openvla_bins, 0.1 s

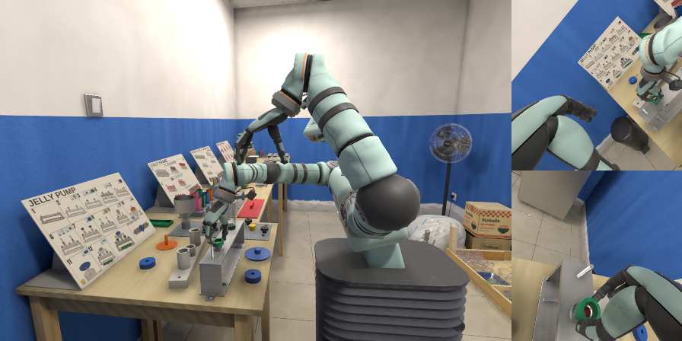R -112 206 798, 10 96 25, -74 24 -63, 17, tips 13 19 105, 13 59 105, 5 38 53. L 14 -24 599, 2 98 18, 99 1 -15, 81, tips 13 10 103, 18 -89 104, 3 -90 105. Base. Camera 467, -2 -98 -18

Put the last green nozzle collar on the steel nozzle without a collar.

128 129 128 124 127 133 6 128 128 128 128 128 128 128 128 128 128 128 128 128 128 128 255 128 128 128 128 128 128 128 128 128 128 128 128
